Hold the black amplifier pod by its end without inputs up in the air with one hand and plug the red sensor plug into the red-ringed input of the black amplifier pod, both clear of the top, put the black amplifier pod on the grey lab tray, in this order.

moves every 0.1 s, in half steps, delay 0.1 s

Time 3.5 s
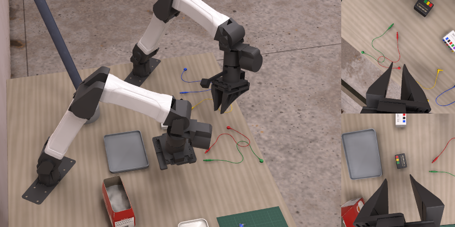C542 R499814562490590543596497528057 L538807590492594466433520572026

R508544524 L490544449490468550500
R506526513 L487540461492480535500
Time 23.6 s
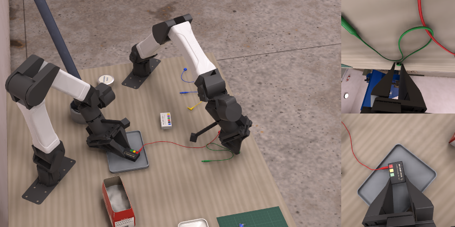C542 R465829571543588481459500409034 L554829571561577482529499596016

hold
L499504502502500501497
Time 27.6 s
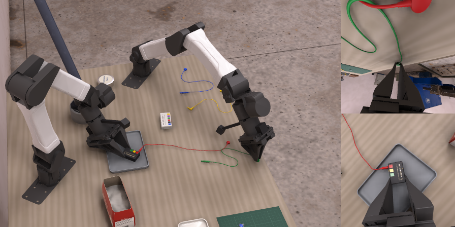C542 R465829571543588481459501409036 L569829562545577455574497568011

hold
L499502502
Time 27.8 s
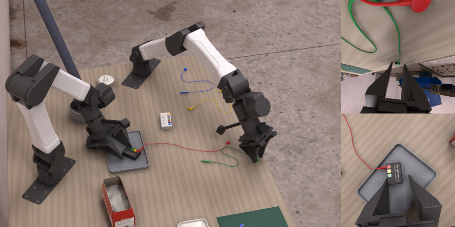C542 R465830571542589481459501409051 L569829562546577455573496568030

hold
R500494500 L497496501
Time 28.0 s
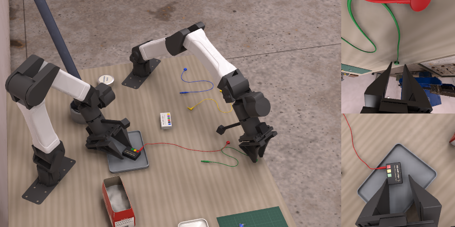C542 R465830571542589481459501409051 L569828563546576455573496568030

R500484500 L496488502
R500460500 L491468511
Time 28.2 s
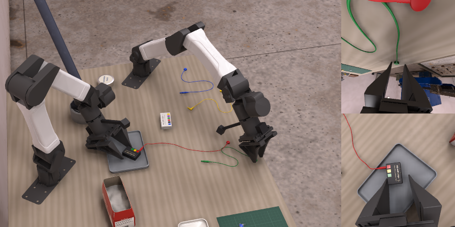C542 R465829571543589482459501409051 L569828563546577455573496568030

R498436496 L484446518
R491418485 L477432526
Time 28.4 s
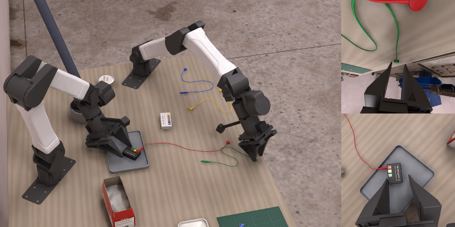C542 R465825571543589482459501409051 L568825564546577455573496568030

R483414470 L473432532
R475428454 L467438538
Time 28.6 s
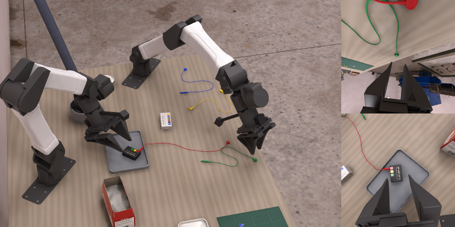C542 R464817569543589482459501409051 L566818566546577455573496568030

R469448445 L464448539
R471470451499500502500 L471464531
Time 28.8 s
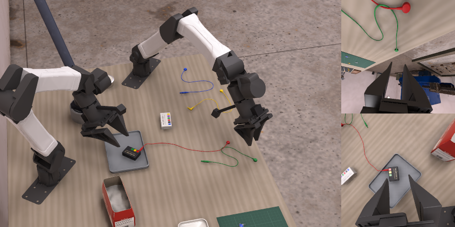C542 R462810565543589482459501409051 L563813570545577455574496568030

R482484468 L481478519
R491494485 L492490509
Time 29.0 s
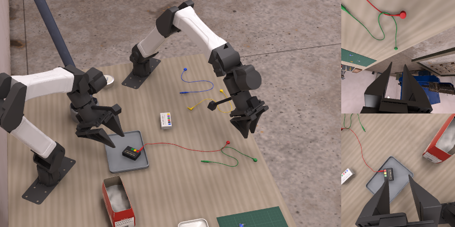C542 R460808561542589481459501409051 L561810572545577455574496568030

hold
hold
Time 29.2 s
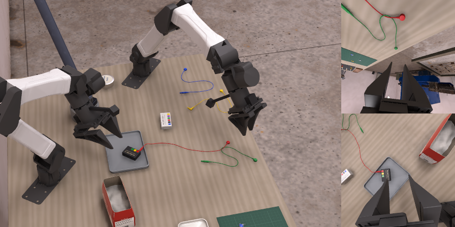C542 R459807559542589481459501409051 L560809573545577455574496568030

hold
hold
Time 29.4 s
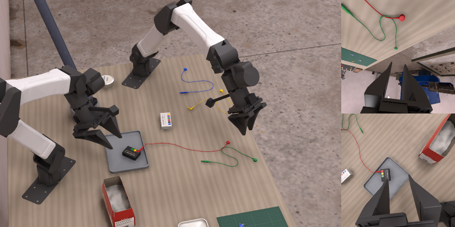C542 R459807559542589481459501409051 L560809573545577455574496568030

hold
hold
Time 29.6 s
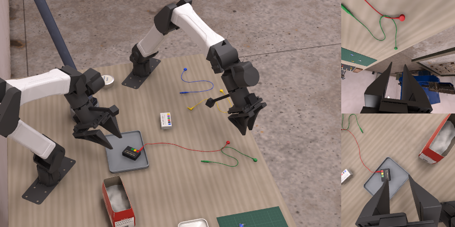C542 R459807559542589481459501409051 L560809573545577455574496568030

hold
hold
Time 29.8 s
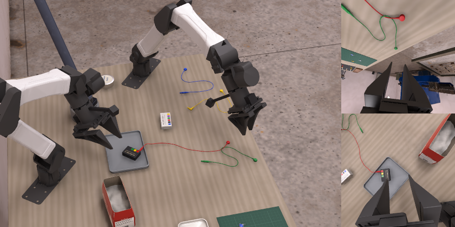C542 R459807559542589481459501409051 L560809573545577455574496568030

hold
hold
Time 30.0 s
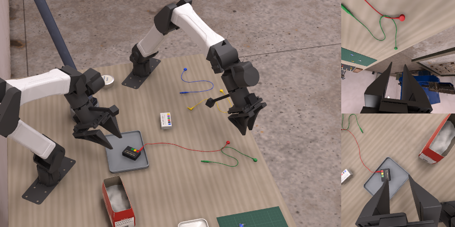C542 R459807559542589481459501409051 L560809573545577455574496568030

done
